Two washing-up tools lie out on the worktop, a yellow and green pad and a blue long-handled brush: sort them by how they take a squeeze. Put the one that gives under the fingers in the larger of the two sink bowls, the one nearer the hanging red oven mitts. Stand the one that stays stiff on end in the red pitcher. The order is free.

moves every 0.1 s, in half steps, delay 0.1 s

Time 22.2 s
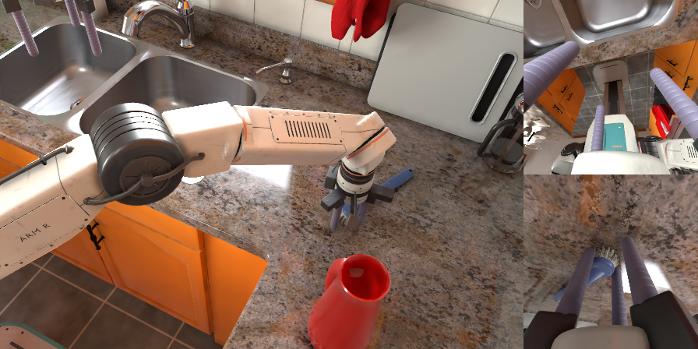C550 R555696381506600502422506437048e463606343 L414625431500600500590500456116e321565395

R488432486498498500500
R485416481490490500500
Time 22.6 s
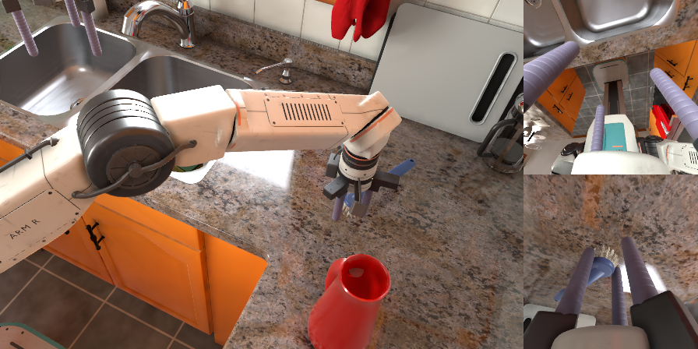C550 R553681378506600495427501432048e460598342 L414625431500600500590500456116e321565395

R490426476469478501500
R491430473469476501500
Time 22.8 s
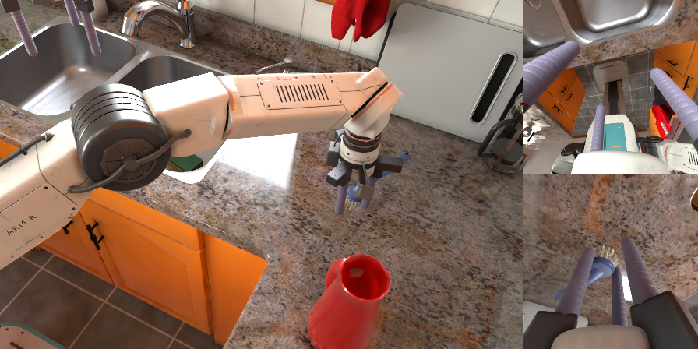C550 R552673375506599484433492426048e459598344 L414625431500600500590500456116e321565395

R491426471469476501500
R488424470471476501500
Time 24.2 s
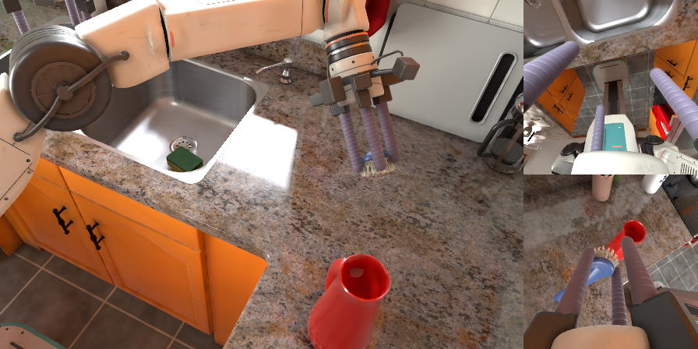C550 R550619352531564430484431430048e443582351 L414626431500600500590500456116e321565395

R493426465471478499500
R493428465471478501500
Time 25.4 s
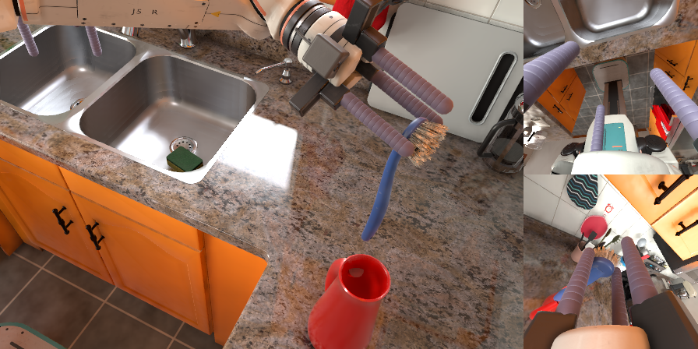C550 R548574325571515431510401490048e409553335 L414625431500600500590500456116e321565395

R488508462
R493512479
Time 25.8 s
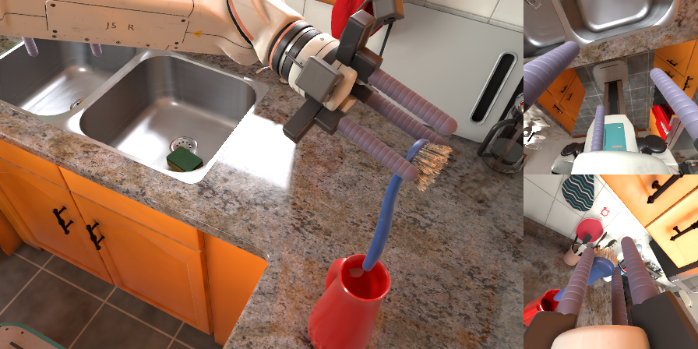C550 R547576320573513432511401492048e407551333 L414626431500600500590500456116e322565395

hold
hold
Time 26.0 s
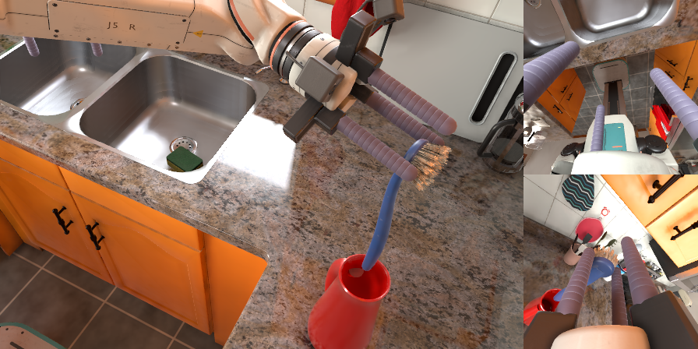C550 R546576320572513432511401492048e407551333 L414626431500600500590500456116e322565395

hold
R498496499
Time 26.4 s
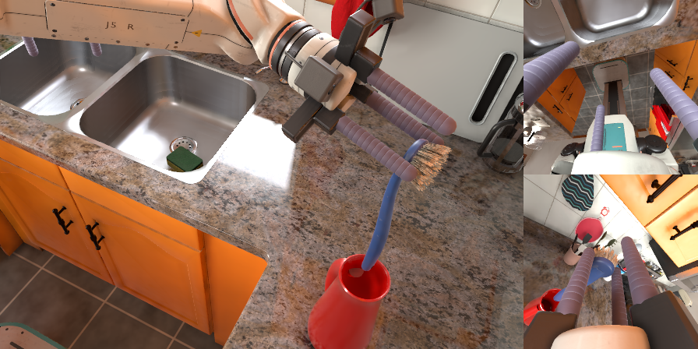C550 R546576320572513432511401492048e407551333 L414625431500600500590500456116e321565395

hold
hold
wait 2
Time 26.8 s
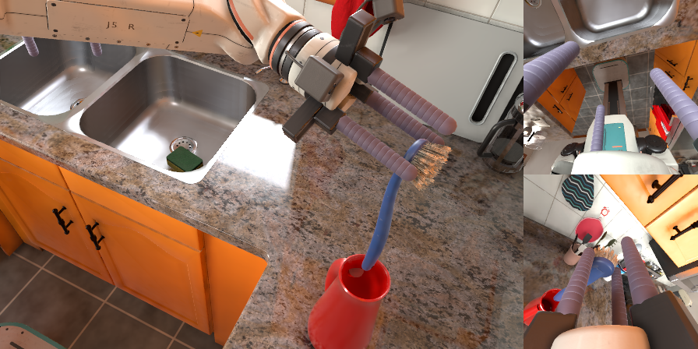C550 R546576320572513432511401492048e407551333 L414625431500600500590500456116e321565395

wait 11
R495502497
R497526495500496498500
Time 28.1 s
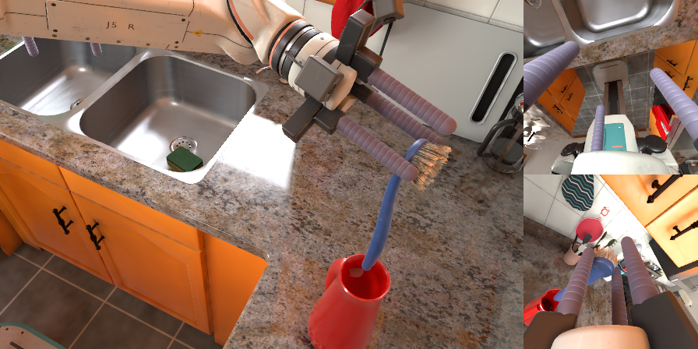C550 R546576319572513432511401492048e407551333 L414625431500600500590500456116e321565395

R496554493500492498500
R494578493500494498500
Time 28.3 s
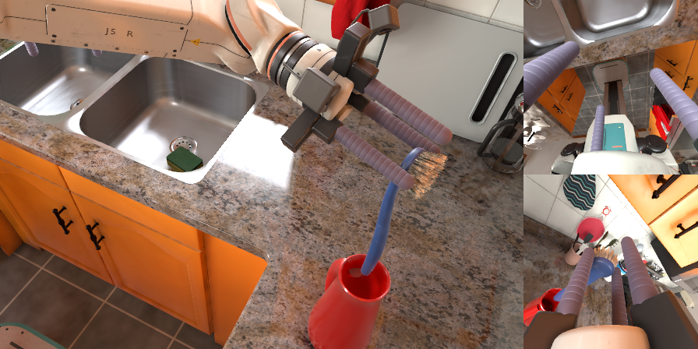C550 R546582319575513435510401492048e406551335 L414625431500600500590500456116e321565395

R492594494
R496600493
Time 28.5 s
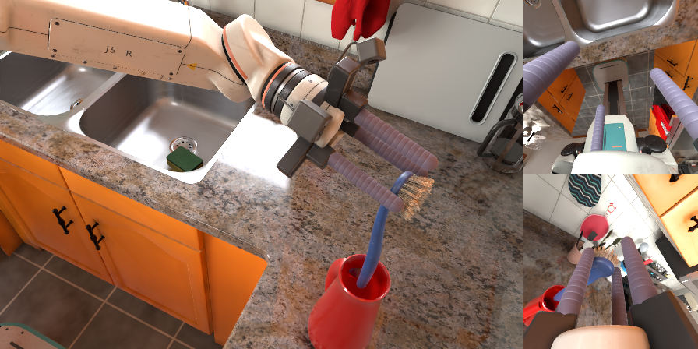C550 R546593318575512435509401492048e407553339 L414625431500600500590500456116e321565395

R499598494
R502600491
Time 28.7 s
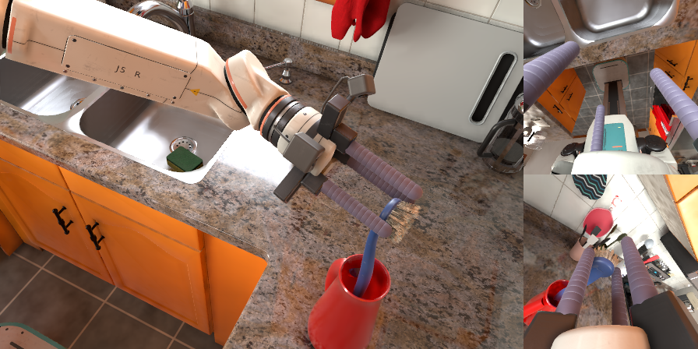C550 R546605318575512435509401493048e409556344 L414626431500600500590500456116e321565395

R501598489502500500500
R500594494e538538538
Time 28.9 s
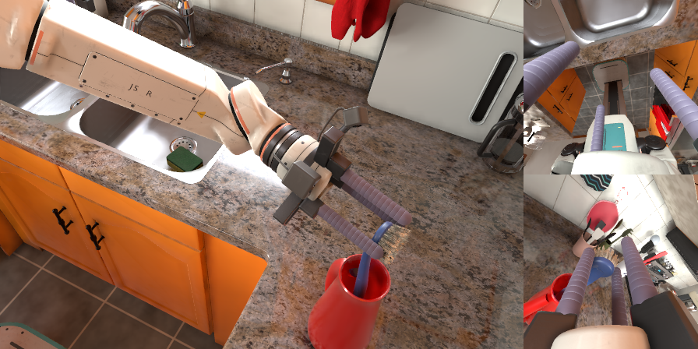C550 R547613317575512435509401492048e411558347 L414626431500600500590500456116e321565395

R500586498e537538534
R499566502e530534530
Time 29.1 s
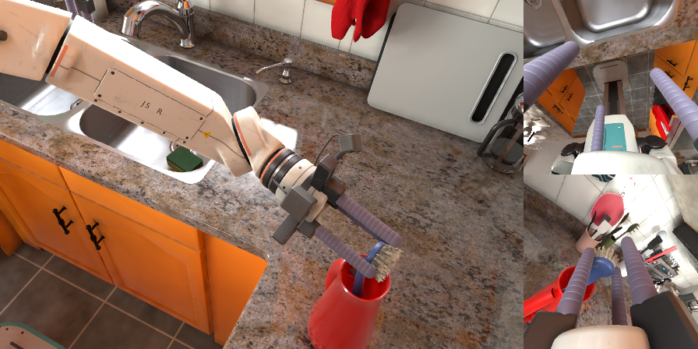C550 R547626317575512435509401492048e416565353 L414625431500600500590500456116e321565395

R495546505
R491534504
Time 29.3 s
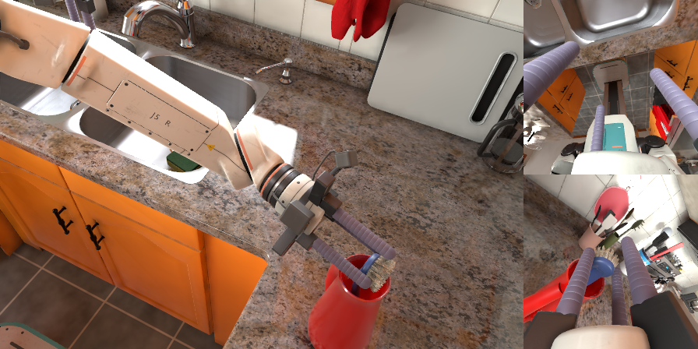C550 R547632317575512435509401492048e418567356 L414625431500600500590500456116e321565395

R492526502
R494512501
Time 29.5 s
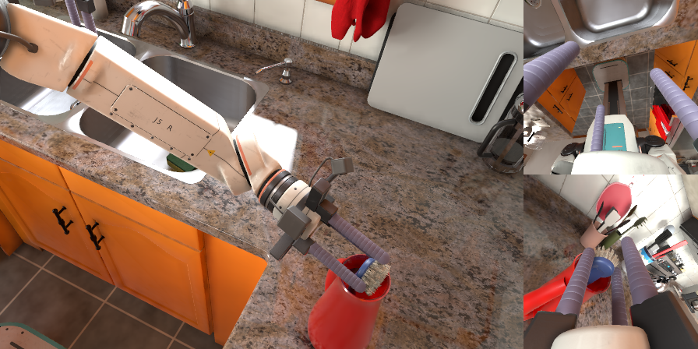C550 R547635318575512435509401492048e419569357 L414625431500600500590500456116e321565395

R496502501
hold
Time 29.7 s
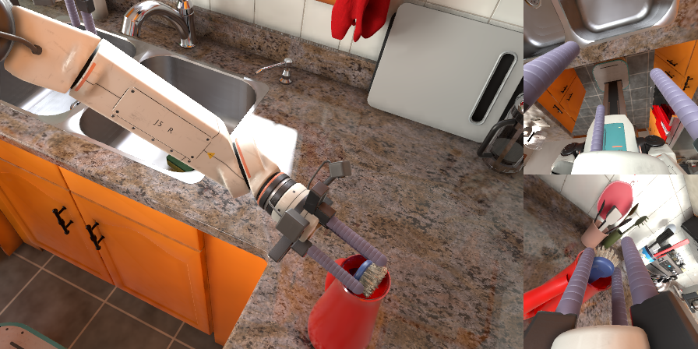C550 R547636318575512435509401492048e419569358 L414625431500600500590500456116e321565395

hold
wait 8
R498496499500500500510
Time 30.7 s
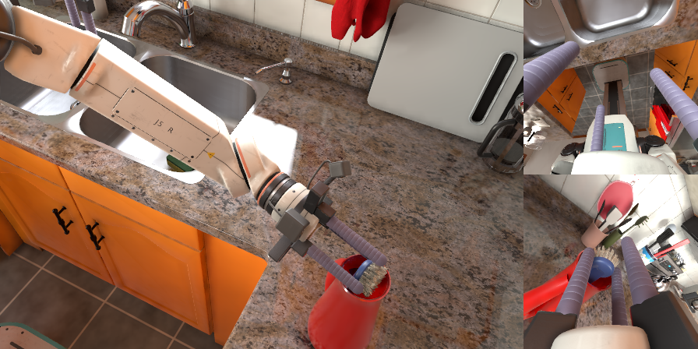C550 R547636318575513435509401492048e419569358 L414625431500600500590500456116e321565395

R498496499500500500509
hold
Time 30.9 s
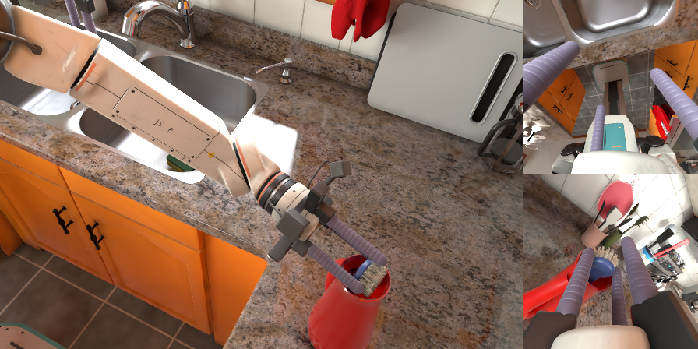C550 R547636318575513435510401492058e419569358 L414625431500600500590500456116e321565395

hold
R494490500
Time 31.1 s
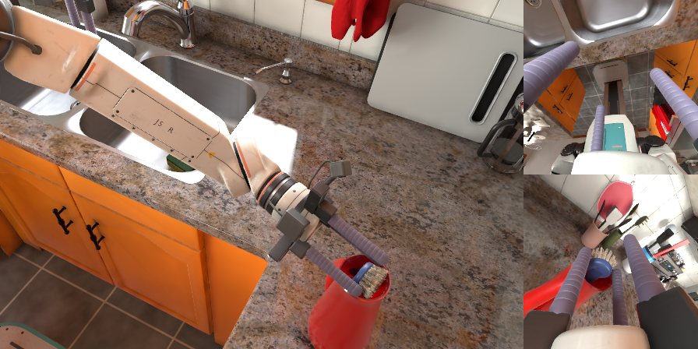C550 R547636318575513435510401492057e419569358 L414625431500600500590500456116e321565395

R489464505
R479438514
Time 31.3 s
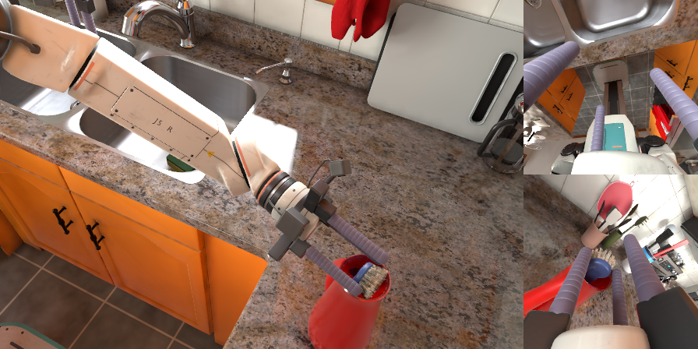C550 R546633319575513435510401492057e417568357 L414626431500600500590500456116e321565395

R460428529
R441430546500500498523e439470488
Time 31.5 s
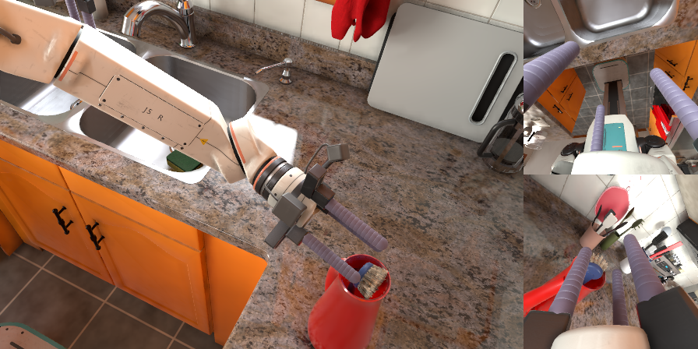C550 R544627320575513435510401492057e415566356 L414625431500600500590500456116e321565395

R430444557
R430460557
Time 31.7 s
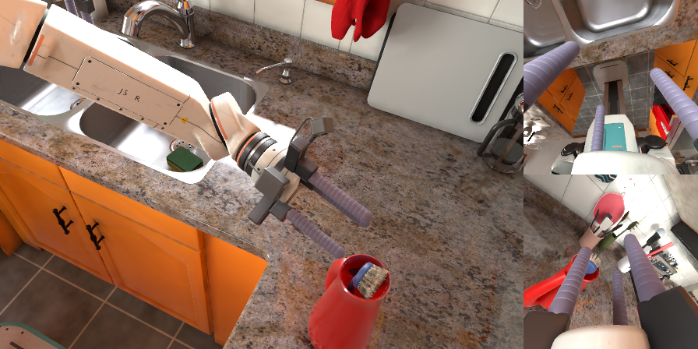C550 R535619328576512436509401492078e403561354 L414625431500600500590500456116e321565395

R442478548
R459490533
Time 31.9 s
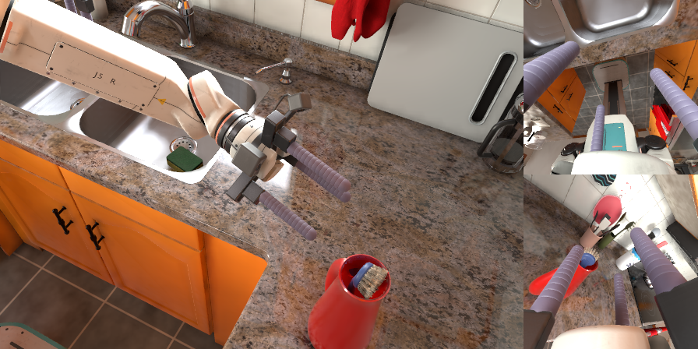C550 R530616333576512436509401492080e399560354 L414625431500600500590500456116e321565395

R479496516
hold
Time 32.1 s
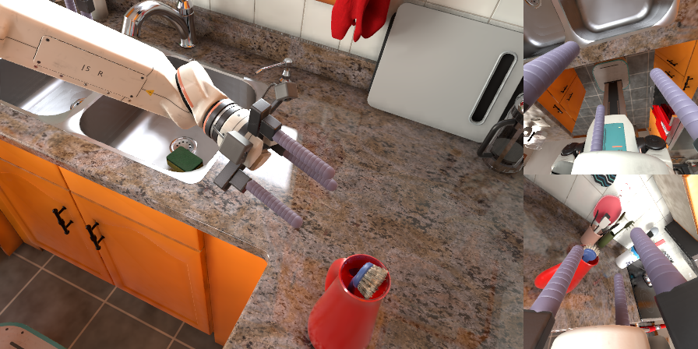C550 R526616336576512436509401492080e395560355 L414625431500600500590500456116e322565395

hold
hold
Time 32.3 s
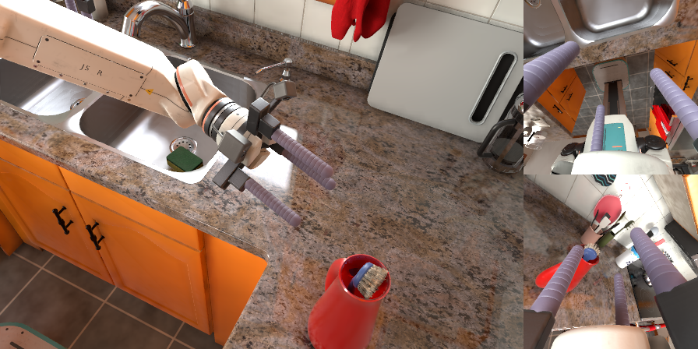C550 R526616336575512435509401492080e394560355 L414625431500600500590500456116e322565395

hold
hold
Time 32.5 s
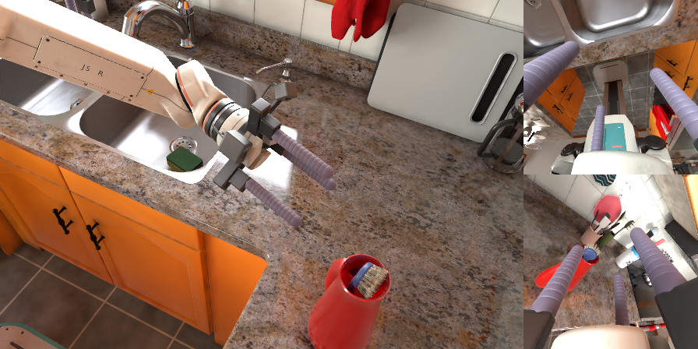C550 R526616336575512435509401492080e394560355 L414625431500600500590500456116e322565395

hold
hold
R496498501
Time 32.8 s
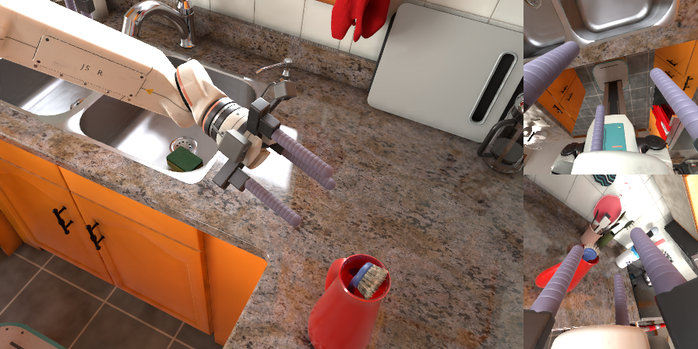C550 R526616336575512435509401492080e394560355 L414625431500600500590500456116e322565395

hold
R496496499
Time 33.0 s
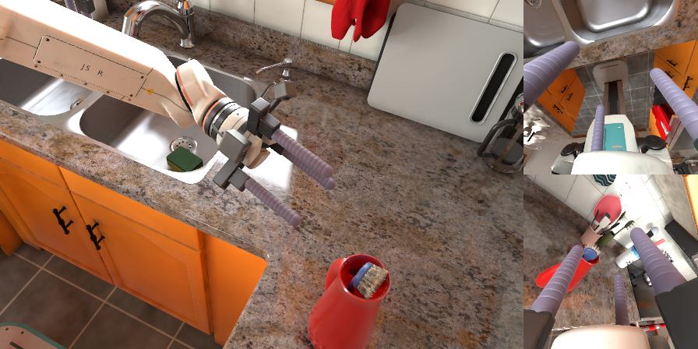C550 R526616336575512435509401492080e394560355 L414625431500600500590500456116e322565395

hold
hold
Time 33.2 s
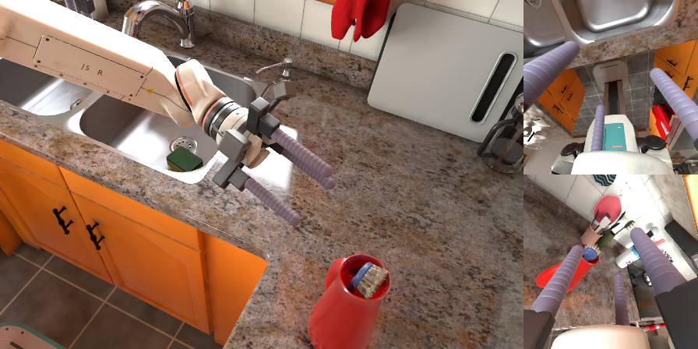C550 R526616336575512435509401492080e394560355 L414625431500600500590500456116e322565395

hold
hold
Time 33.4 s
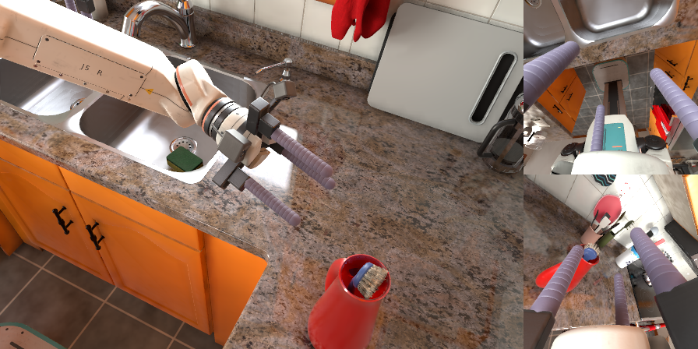C550 R526616336575512435509401492080e394560355 L414625431500600500590500456116e322565395

hold
hold
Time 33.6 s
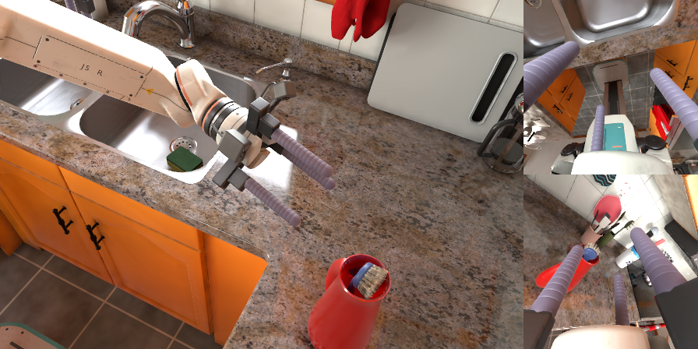C550 R526616336575512435509401492080e394560355 L414625431500600500590500456116e322565395

hold
hold
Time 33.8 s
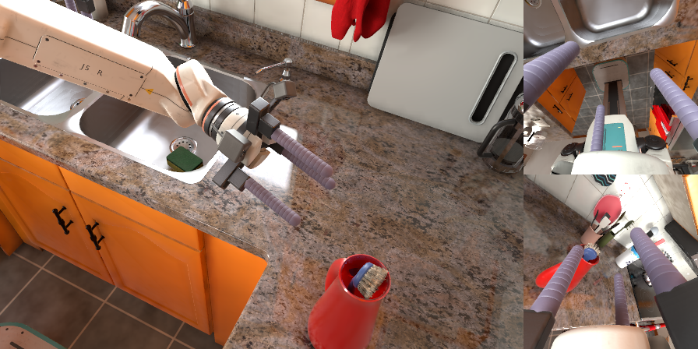C550 R526616336575512435509401492080e394560355 L414625431500600500590500456116e322565395

done
